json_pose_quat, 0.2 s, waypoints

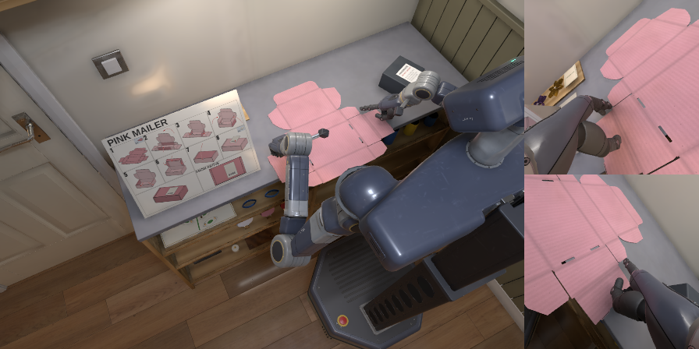R 415 -194 857, -23 -9 -97, 90 36 -25, 0, tips 28 83 88, 27 150 87, 6 40 64, -9 38 58, -21 38 54. L 438 202 869, -13 0 -99, -99 0 13, 57, tips 15 -34 124, 24 -107 124, 1 -105 126, -9 -37 58, -21 -38 54. Base. Camera -131 515 1961, 44 -17 -88, -42 -91 -4
{"right": {"position": [0.415, -0.194, 0.857], "rotation": [0.071, -0.558, -0.820, 0.106], "gripper": 0.000, "thumb": [0.028, 0.083, 0.088], "index": [0.027, 0.150, 0.087], "middle": [0.006, 0.040, 0.064], "ring": [-0.009, 0.038, 0.058], "little": [-0.021, 0.038, 0.054]}, "left": {"position": [0.438, 0.202, 0.869], "rotation": [0.046, 0.705, -0.706, -0.044], "gripper": 0.057, "thumb": [0.015, -0.034, 0.124], "index": [0.024, -0.107, 0.124], "middle": [0.001, -0.105, 0.126], "ring": [-0.009, -0.037, 0.058], "little": [-0.021, -0.038, 0.054]}, "base": [0.000, 0.000, 0.000]}

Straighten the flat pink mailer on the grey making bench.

{"right": {"position": [0.430, -0.205, 0.871], "rotation": [0.053, -0.520, -0.848, 0.091], "thumb": [0.028, 0.084, 0.088], "index": [0.026, 0.146, 0.094], "little": [-0.021, 0.037, 0.055]}, "left": {"position": [0.430, 0.169, 0.881], "rotation": [0.039, 0.706, -0.706, -0.040], "gripper": 0.054, "index": [0.022, -0.107, 0.124], "middle": [0.001, -0.104, 0.126], "ring": [-0.010, -0.037, 0.058], "little": [-0.020, -0.038, 0.055]}}
